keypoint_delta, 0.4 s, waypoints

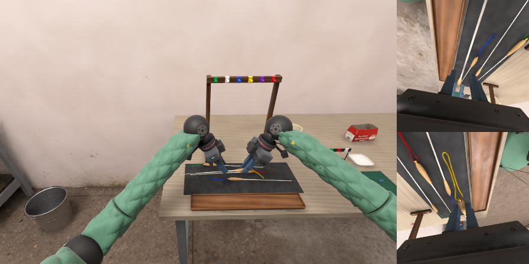R 182 551 592, -46 89 -3, 7 1 -100, 13. L 97 537 587, 50 87 2, -5 0 100, 32. Camera 665, 0 54 84, 100 0 0

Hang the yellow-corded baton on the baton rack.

R485413500539515503551521533 L423432492489498523493507524
